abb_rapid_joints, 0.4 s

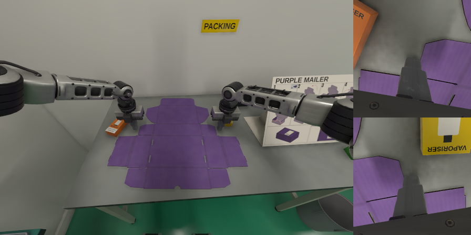R joints 75 33 -94 71 82 -75 39, 529 -211 28, 0 0 -100, 0 -100 0, 0. L joints 91 28 -123 70 -76 60 -142, 531 204 29, 0 0 -100, 0 -100 0, 0. Torso joints 429. Base. Head 0 45. Camera 121 0 504, 71 0 -71, 0 -100 0
T_ROB_R: MoveAbsJ [75.2,33.3,-93.9,70.8,81.8,-74.8,38.8], vmax, fine, tool0;
T_ROB_R: g_MoveTo 0.0;
T_ROB_L: MoveAbsJ [91.4,27.6,-123.4,70.0,-76.3,59.9,-141.8], vmax, fine, tool0;
T_ROB_L: g_MoveTo 0.0;
Set_torso [428.5];
Set_base [0.0,0.0,0.0];
Set_head [0.1,44.9];

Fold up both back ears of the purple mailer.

T_ROB_R: MoveAbsJ [73.4,32.2,-94.2,68.5,81.1,-72.8,38.0], vmax, fine, tool0;
T_ROB_R: g_MoveTo 0.3;
T_ROB_L: MoveAbsJ [88.3,26.9,-122.6,67.7,-77.5,58.7,-142.4], vmax, fine, tool0;
T_ROB_L: g_MoveTo 0.4;
